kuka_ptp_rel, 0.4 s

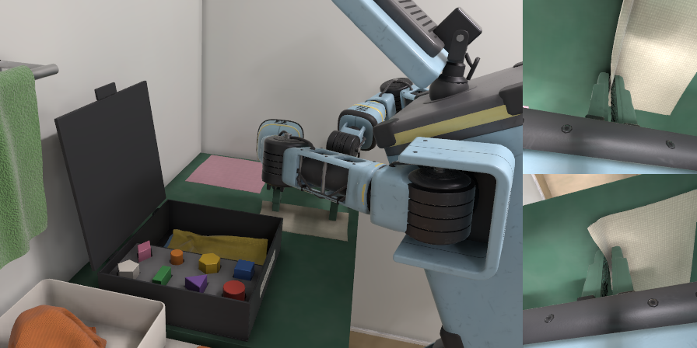R joints 117 45 -109 129 -104 75 -112, 371 -176 20, 1 0 -100, -31 95 0, 7. L joints 111 -14 -99 52 89 -80 85, 526 -125 20, 0 0 -100, -32 95 0, 5. Torso joints 395. Base. Camera -6 925 629, 45 -80 -40, -86 -51 6

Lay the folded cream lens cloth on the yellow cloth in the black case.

R: PTP_REL {A1 0.57, A2 1.13, A3 0.29, A4 0.00, A5 0.81, A6 0.29, A7 -1.08}
R: GRIP(35.5)
L: PTP_REL {A1 0.16, A2 -1.54, A3 0.53, A4 -2.64, A5 0.18, A6 -0.57, A7 -1.18}
L: GRIP(36.0)
